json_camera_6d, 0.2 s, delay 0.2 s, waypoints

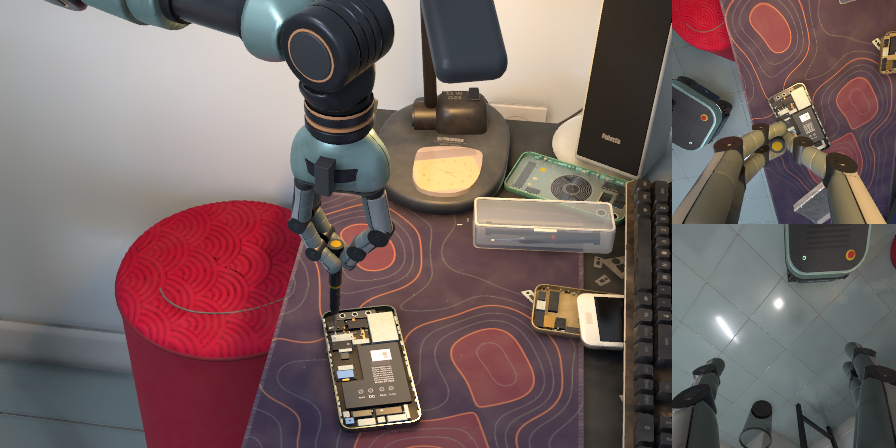R -686 360 769, 1 76 65, 81 -38 44, 126, tips 0 -75 146, 12 74 147, -12 74 147. L 6 27 1056, 2 76 65, 93 23 -30, 0, tips 0 6 145, 12 -6 146, -12 -5 146. Camera 826, -1 -76 -65
{"right": {"position": [-0.686, 0.360, 0.769], "rotation": [-0.582, -0.520, 0.625, 0.813, -0.383, 0.438], "gripper": 0.126, "thumb": [0.000, -0.075, 0.146], "index": [0.012, 0.074, 0.147], "middle": [-0.012, 0.074, 0.147]}, "left": {"position": [0.006, 0.027, 1.056], "rotation": [0.376, -0.606, 0.701, 0.926, 0.231, -0.297], "gripper": 0.000, "thumb": [0.000, 0.006, 0.145], "index": [0.012, -0.006, 0.146], "middle": [-0.012, -0.005, 0.146]}}

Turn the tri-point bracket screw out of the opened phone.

{"right": {"position": [-0.686, 0.360, 0.769], "rotation": [-0.582, -0.520, 0.626, 0.813, -0.384, 0.437], "gripper": 0.126, "thumb": [0.000, -0.075, 0.146], "index": [0.012, 0.074, 0.147], "middle": [-0.012, 0.074, 0.147]}, "left": {"position": [0.005, 0.029, 1.055], "rotation": [0.366, -0.604, 0.707, 0.930, 0.227, -0.288], "gripper": 0.000, "thumb": [0.000, 0.002, 0.143], "index": [0.012, -0.003, 0.145], "middle": [-0.012, -0.002, 0.145]}}
